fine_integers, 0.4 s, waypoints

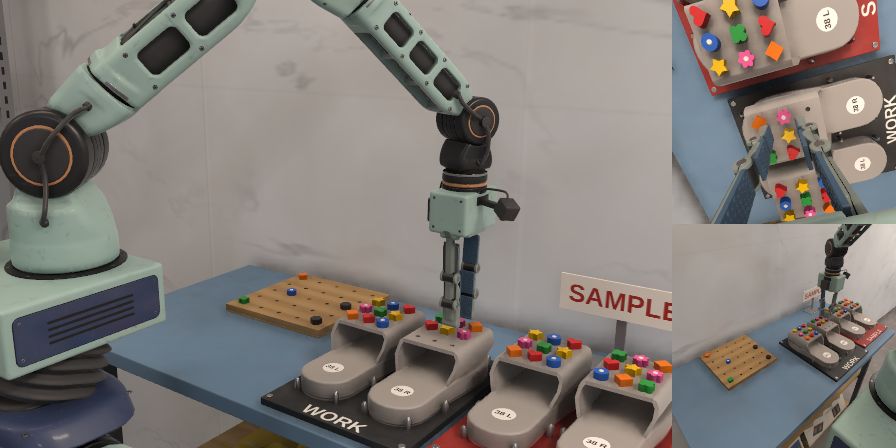R 457 -336 129, -1 0 -100, -100 -1 1, 33. Base. Camera -497 -849 536, 76 60 -25, 61 -79 -1
45670,-33579,12933,22240,-22120,-151,3275,0,0,0

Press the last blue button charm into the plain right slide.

50158,-18413,13443,22231,-22101,-98,3271,9,-3,0
